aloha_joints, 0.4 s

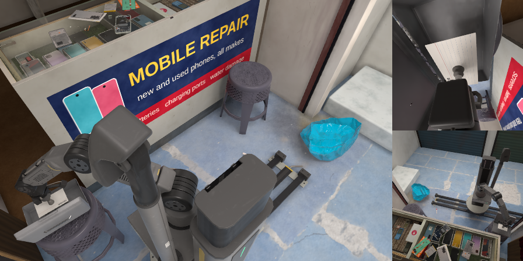R joints -37 57 8 75 -9 49 -38, 493 388 545, 0 0 -100, 100 -8 0, 0. Torso joints 204. Base. Camera -295 225 1638, 48 -41 -78, -66 -75 -1
[-0.642, 0.992, 0.145, 1.305, -0.165, 0.859, -0.662, 0.00, 0.204, 0.000, 0.000, 0.000]

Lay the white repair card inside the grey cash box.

[-0.644, 1.025, 0.142, 1.292, -0.169, 0.838, -0.660, 0.00, 0.204, 0.000, 0.000, 0.000]
